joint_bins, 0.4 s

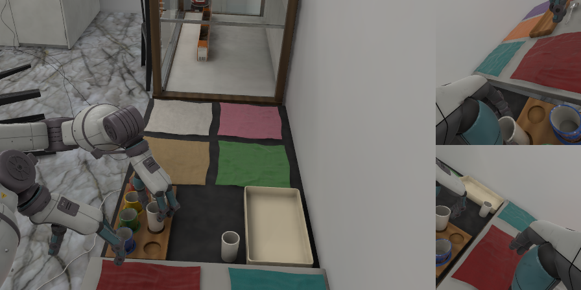R joints 136 37 -81 126 68 -96 87, 636 -9 188, 0 0 -100, 100 0 0, 119, tips 21 -14 152, 30 130 154, 6 130 155. L joints 88 49 -33 112 67 -85 10, 746 222 94, 0 0 -100, -82 57 -1, 39, tips 21 -27 153, 30 -86 155, 5 -86 154. Torso joints 285. Base. Camera 903 -613 927, 1 81 -58, 100 3 5

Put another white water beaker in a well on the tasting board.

128 128 128 128 128 128 128 255 128 128 128 128 128 128 128 128 128 126 128 128 127 127 130 127 52 128 128 128 128 128 128 128 128 128 128 128 128 128
